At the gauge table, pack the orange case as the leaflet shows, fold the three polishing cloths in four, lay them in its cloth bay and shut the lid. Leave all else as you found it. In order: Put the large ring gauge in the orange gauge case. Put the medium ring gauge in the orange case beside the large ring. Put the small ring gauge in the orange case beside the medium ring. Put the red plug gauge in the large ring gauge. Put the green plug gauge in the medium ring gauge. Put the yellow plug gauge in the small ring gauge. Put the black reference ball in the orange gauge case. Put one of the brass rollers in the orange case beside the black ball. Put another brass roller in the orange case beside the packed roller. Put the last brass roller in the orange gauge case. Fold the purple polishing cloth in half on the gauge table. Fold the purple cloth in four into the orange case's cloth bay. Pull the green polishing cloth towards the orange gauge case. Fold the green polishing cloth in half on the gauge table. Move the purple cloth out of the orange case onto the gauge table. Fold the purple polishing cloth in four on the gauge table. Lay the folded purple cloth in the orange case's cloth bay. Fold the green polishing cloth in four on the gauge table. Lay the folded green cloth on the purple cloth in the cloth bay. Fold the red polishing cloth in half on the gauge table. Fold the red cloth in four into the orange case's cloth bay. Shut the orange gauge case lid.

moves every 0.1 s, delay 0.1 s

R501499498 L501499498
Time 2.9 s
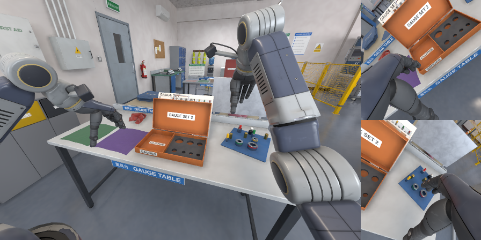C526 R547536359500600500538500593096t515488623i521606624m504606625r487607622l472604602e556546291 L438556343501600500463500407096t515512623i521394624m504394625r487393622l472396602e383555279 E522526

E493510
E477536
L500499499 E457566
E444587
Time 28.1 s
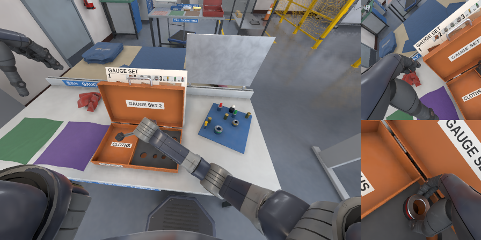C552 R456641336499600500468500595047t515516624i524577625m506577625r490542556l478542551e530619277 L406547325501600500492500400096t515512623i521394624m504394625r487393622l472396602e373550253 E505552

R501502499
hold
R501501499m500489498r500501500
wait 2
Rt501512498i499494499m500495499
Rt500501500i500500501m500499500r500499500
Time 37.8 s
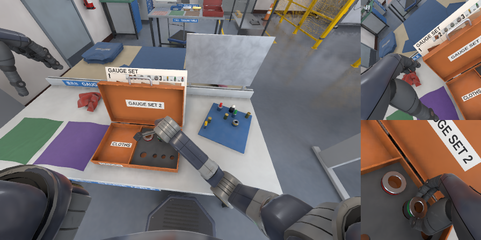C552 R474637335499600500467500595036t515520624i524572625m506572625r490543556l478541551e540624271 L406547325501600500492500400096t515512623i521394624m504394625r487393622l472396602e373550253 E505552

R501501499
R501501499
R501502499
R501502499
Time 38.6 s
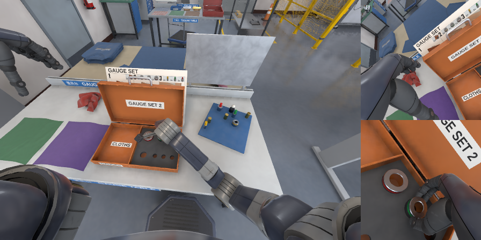C552 R474640335499600500467500595036t515520624i524572625m506572625r490543556l478541551e541625270 L406547325501600500492500400096t515512623i521394624m504394625r487393622l472396602e373550253 E505552

R501502499
R501502499
hold
hold
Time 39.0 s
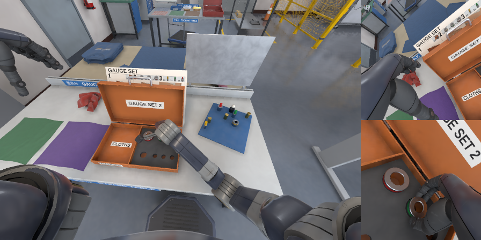C552 R474641335499600500467500595036t515520624i524572625m506572625r490543556l478541551e541625270 L406547325501600500492500400096t515512623i521394624m504394625r487393622l472396602e373550253 E505552

hold
R500499499t501511498i499494499m500496499
Rt500501500i500499500m500499500
Rt500498500i500502500m500501500
Rt500497500i500503500m500503500
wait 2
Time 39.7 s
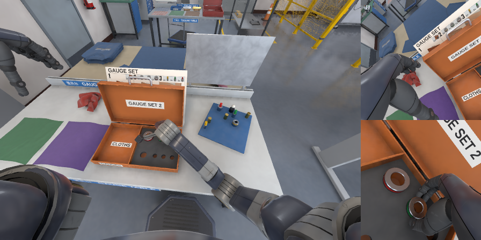C552 R474641335499600500467500595042t515517625i524575625m506574625r490543556l478541551e541625270 L406547325501600500492500400096t515512623i521394624m504394625r487393622l472396602e373550253 E505552

Rr500500501l500500501
Rr500499502l500500503
Rt500501500r500498506l500499503
Rr500499504l501498506
Rl500499503
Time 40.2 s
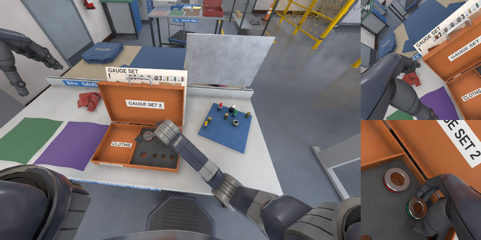C552 R474641335499600500467500595043t515517625i524575625m506575625r490541560l478541554e541625270 L406547325501600500492500400096t515512623i521394624m504394625r487393622l472396602e373550253 E505552

Rr500498503l500500503
Rr500498503l500500502
Rr500499503
hold
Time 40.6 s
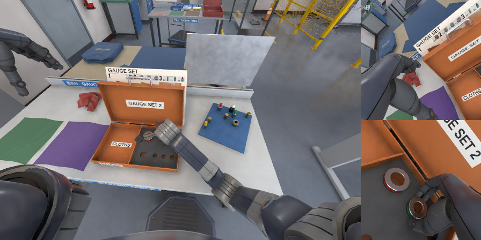C552 R474641335499600500467500595043t515518625i524575625m506575625r490539564l478540558e541625270 L406547325501600500492500400096t515512623i521394624m504394625r487393622l472396602e373550253 E505552

R501493499r500501501
R501483498l501499501
R505476497500501500500e498494511
R513475496500502499500r500500501
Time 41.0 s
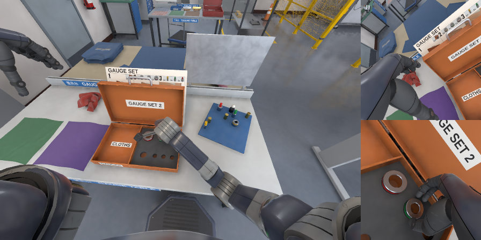C552 R474637334499600500468500595043t515518625i524575625m506575625r490540565l478539559e540625271 L406547325501600500492500400096t515512623i521394624m504394625r487393622l472396602e373550253 E505552

R525479493500505499500
R539484490500509500500
R546489489500510500500
R545493490499510500500
